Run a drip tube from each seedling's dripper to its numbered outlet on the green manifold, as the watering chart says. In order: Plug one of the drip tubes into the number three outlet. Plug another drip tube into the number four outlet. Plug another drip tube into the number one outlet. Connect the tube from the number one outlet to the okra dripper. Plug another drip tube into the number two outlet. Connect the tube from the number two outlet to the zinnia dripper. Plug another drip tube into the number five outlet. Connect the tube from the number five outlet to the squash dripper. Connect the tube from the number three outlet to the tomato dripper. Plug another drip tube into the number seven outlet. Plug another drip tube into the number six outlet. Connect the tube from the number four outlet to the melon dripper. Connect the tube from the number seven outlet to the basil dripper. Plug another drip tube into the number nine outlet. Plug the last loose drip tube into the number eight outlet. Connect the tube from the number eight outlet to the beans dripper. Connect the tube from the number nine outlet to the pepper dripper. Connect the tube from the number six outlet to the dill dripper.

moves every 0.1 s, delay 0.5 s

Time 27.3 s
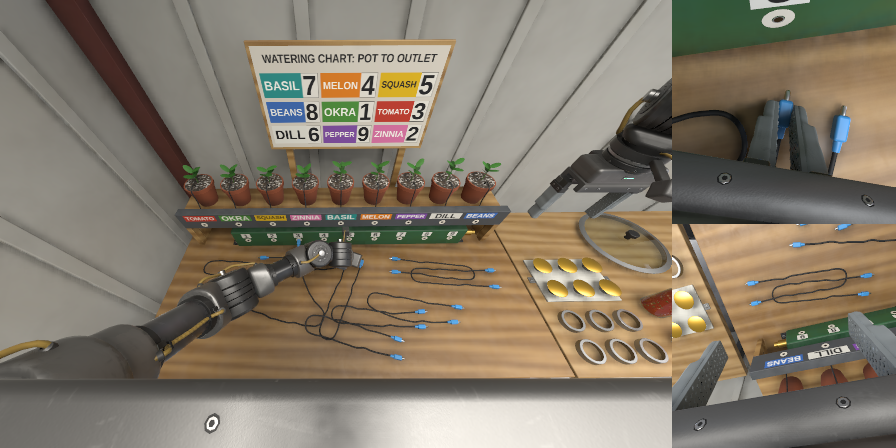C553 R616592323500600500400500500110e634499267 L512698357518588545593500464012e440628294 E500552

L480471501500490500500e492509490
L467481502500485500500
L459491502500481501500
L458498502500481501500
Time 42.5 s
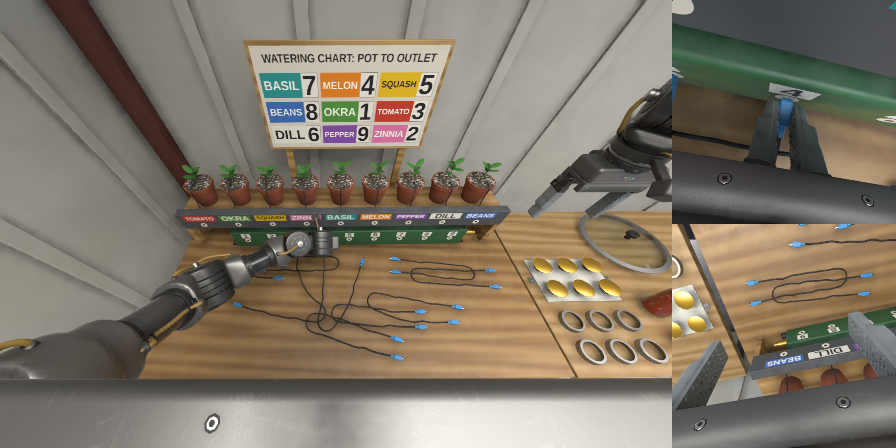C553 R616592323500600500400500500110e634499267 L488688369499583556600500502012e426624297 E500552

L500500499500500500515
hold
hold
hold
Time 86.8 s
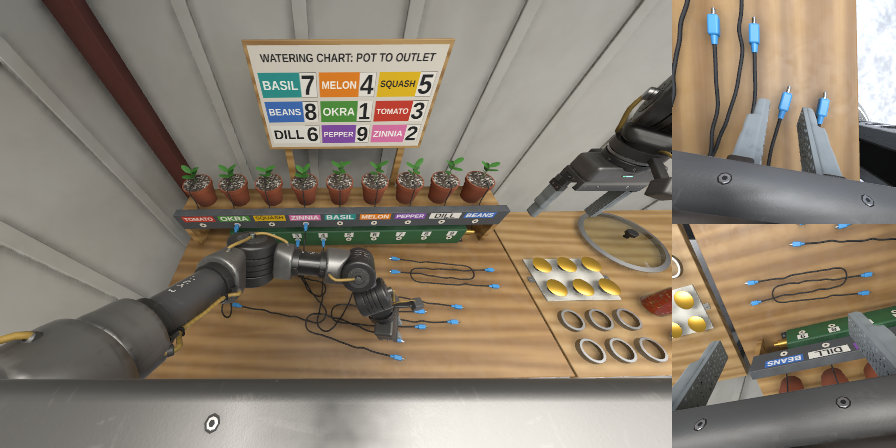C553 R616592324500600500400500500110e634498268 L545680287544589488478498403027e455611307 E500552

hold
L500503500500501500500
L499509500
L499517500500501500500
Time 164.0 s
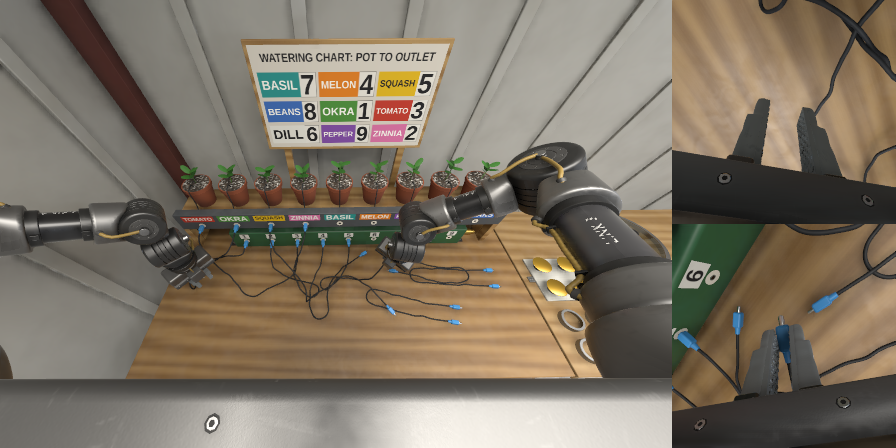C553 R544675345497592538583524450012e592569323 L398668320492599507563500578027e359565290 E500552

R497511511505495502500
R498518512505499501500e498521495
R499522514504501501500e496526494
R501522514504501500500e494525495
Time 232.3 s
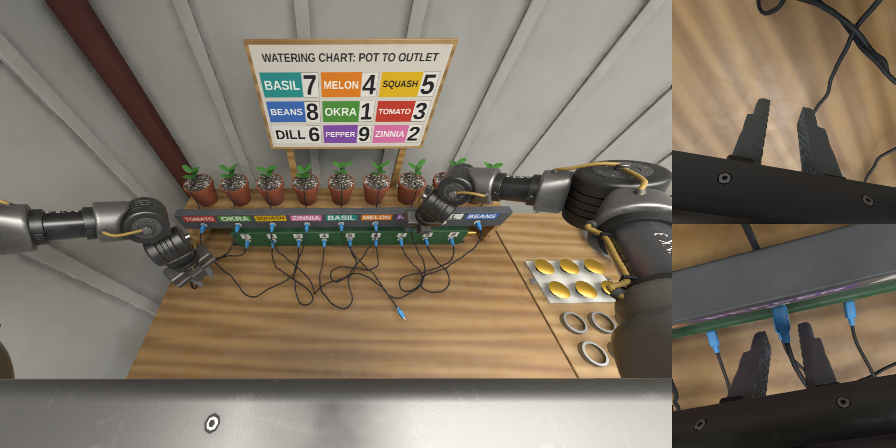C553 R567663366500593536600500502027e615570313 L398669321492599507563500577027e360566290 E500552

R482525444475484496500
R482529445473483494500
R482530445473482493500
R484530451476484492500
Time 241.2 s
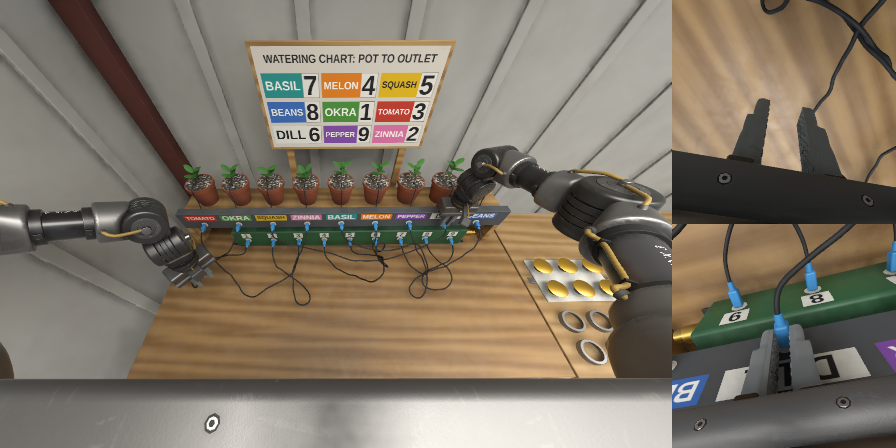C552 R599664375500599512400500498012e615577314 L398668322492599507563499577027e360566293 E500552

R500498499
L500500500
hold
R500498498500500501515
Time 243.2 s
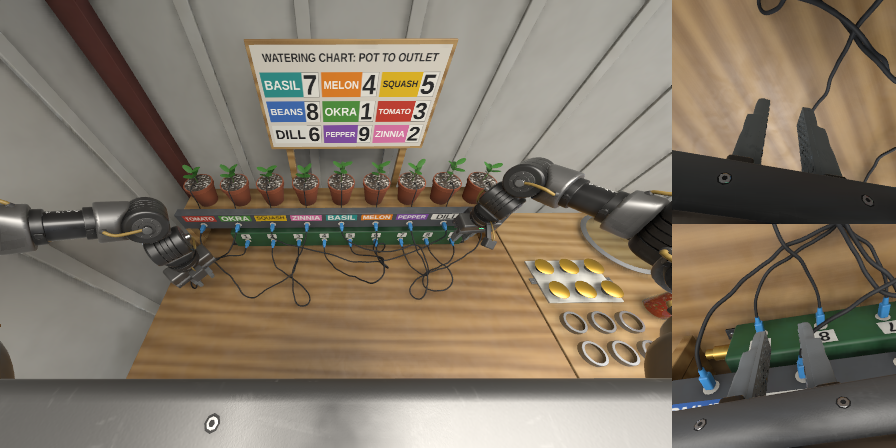C553 R603659351499599516401500489027e638573293 L399669321492599507563500577027e360566291 E500552

R506504488499496500500
R502501497
hold
hold
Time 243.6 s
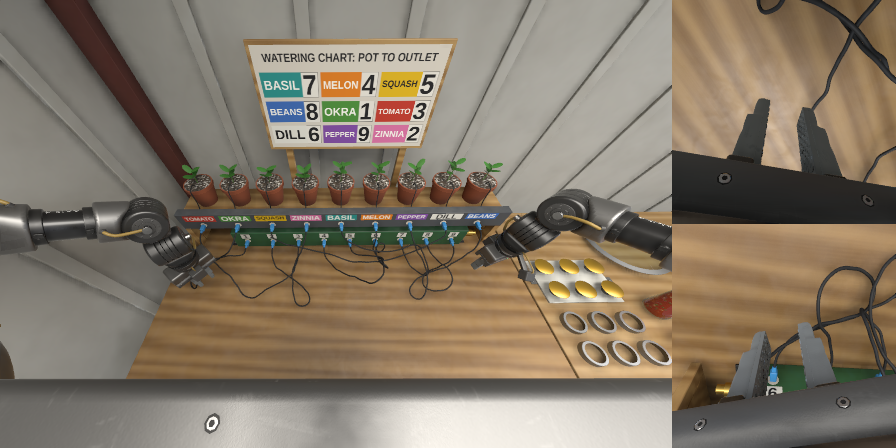C553 R615666330496599511407500464027e648573276 L398668321492599507563500577027e360566291 E500552

hold
hold
hold
hold
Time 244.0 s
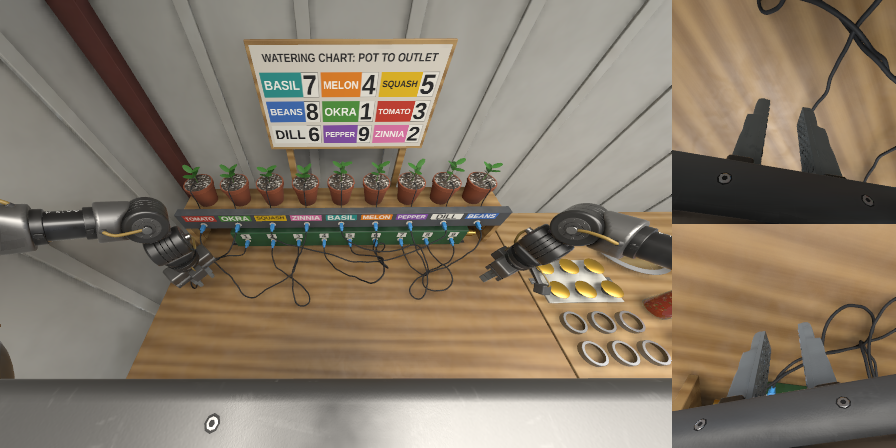C553 R618668324495599509410500456027e651572271 L398668321492599507563500577027e360566291 E500552

hold
hold
hold
hold
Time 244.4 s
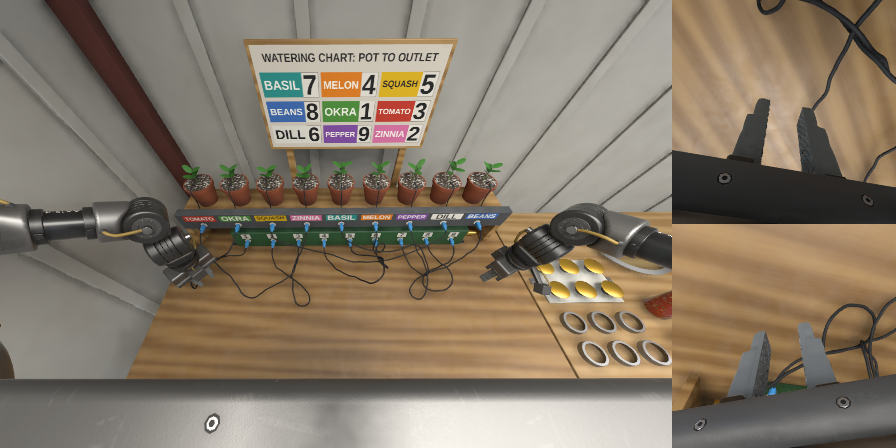C553 R619668324495599509410500456027e651572271 L399668321492599507563500577027e360566291 E500552

hold
hold
hold
hold
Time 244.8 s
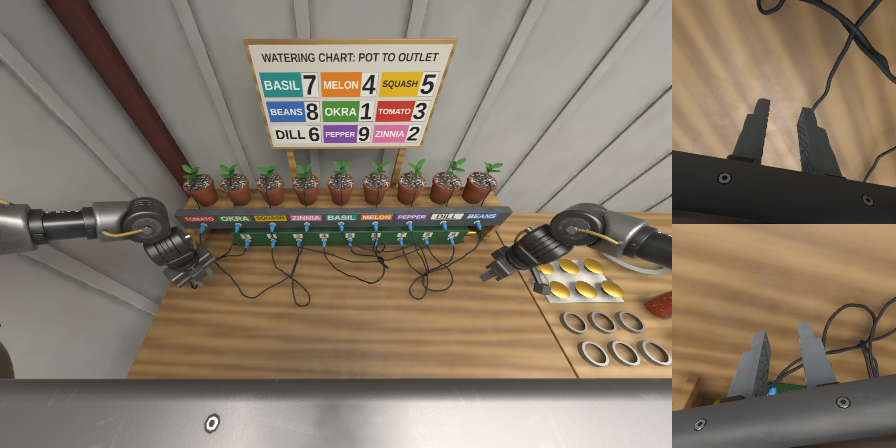C553 R619668324495599509410500457027e651572271 L399669321492599507563500577027e360566291 E500552

hold
hold
hold
hold
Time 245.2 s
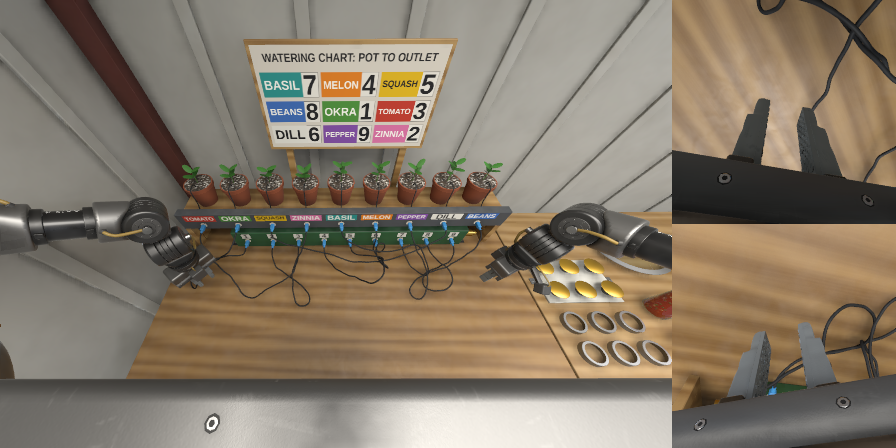C553 R619668324495599509410500457027e651572271 L399668321492599507563500577027e360566291 E500552

done
